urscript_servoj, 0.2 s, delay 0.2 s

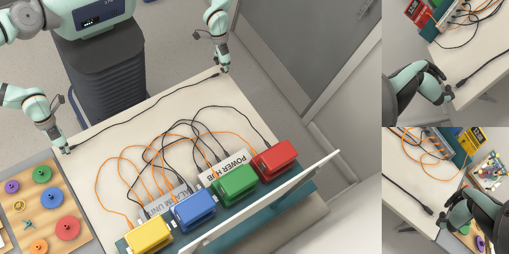R joints 70 98 -76 136 67 -62 89, 429 -305 47, -4 0 -100, 100 3 -4, 7, tips 14 26 91, 15 54 92, 5 37 62. L joints 81 106 -93 139 62 -55 89, 405 334 48, -4 0 -100, -100 -3 4, 7, tips 15 -25 90, 15 -54 92, 5 -36 62. Torso joints 217. Base. Camera 1007 -259 1290, -32 27 -91, 50 86 8
servoj([1.2132, 1.7078, -1.3205, 2.3711, 1.1671, -1.0758, 1.5461]) # right
rq_move(234) # right
set_thumb([0.014, 0.026, 0.091]) # right
set_index([0.015, 0.054, 0.092]) # right
set_middle([0.005, 0.037, 0.062]) # right
servoj([1.4188, 1.8487, -1.6198, 2.4187, 1.0831, -0.9618, 1.5591]) # left
rq_move(233) # left
set_thumb([0.015, -0.025, 0.090]) # left
set_index([0.015, -0.054, 0.092]) # left
set_middle([0.005, -0.036, 0.062]) # left
set_torso([0.217])
set_base([0.000, 0.000, 0.0000])

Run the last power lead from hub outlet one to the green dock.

servoj([1.2128, 1.7100, -1.3204, 2.3727, 1.1663, -1.0745, 1.5460]) # right
set_thumb([0.015, 0.025, 0.090]) # right
set_index([0.014, 0.053, 0.092]) # right
servoj([1.4189, 1.8500, -1.6196, 2.4207, 1.0829, -0.9631, 1.5600]) # left
rq_move(234) # left
set_thumb([0.015, -0.026, 0.090]) # left
set_middle([0.005, -0.037, 0.063]) # left
